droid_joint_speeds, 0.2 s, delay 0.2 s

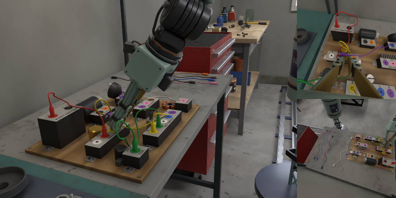R joints -29 61 84 -63 36 119, 968 325 81, 47 -34 -82, -60 -80 -1, 11. Torso joints 260. Base. Camera 1008 1030 397, -17 -92 -34, -98 20 -5

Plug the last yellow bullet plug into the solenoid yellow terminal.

[0.00, 0.03, -0.01, -0.02, -0.01, 0.02, 1.00, -0.001, 0.000, 0.000, 0.00]
